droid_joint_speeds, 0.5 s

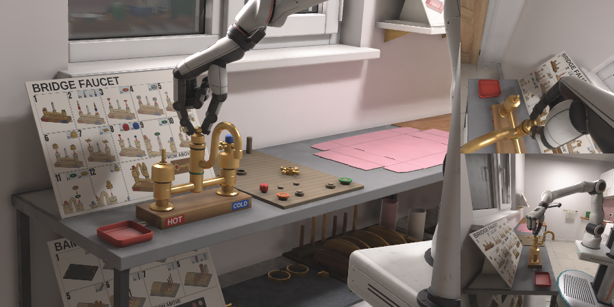R joints -26 9 101 19 51 -69, 541 349 193, -1 1 -100, 45 89 0, 0, tips 14 51 176, 29 81 178, 9 63 100, -14 58 89, -31 58 79. Torso joints 407. Base. Camera -927 921 559, 88 -39 -26, -39 -92 4

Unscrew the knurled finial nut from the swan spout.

[0.00, 0.00, 0.00, 0.00, 0.00, 0.00, 1.00, -0.023, -0.032, 0.010, 0.018, 0.029, 0.012, 0.000, 0.000, 0.000, 0.000, 0.000, 0.000, 0.000, 0.000, 0.000, 0.000, 0.000, 0.000, 0.000]
